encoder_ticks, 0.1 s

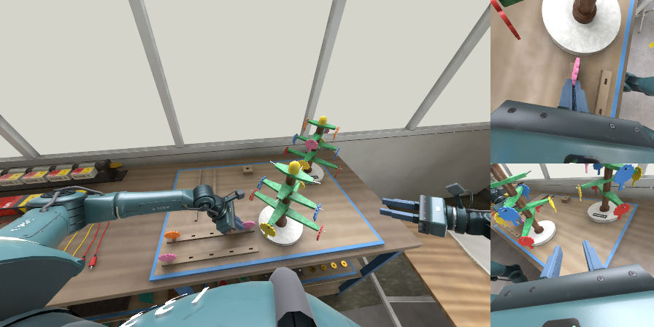R joints 35 67 -49 73 -36 58 -93, 515 -359 175, 43 80 -43, 88 -47 0, 40. L joints 51 47 -82 106 -115 47 -13, 421 101 55, 18 -47 -86, -94 -34 0, 3. Torso joints 480. Base. Camera 113 18 618, 75 16 -64, 21 -98 0
2449,2808,1492,2874,1644,2704,987,40,2626,2584,1110,3249,735,2582,1904,3,480,0,0,2048

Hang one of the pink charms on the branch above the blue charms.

2449,2808,1493,2874,1644,2704,987,40,2633,2589,1114,3261,739,2592,1910,0,480,0,0,2048
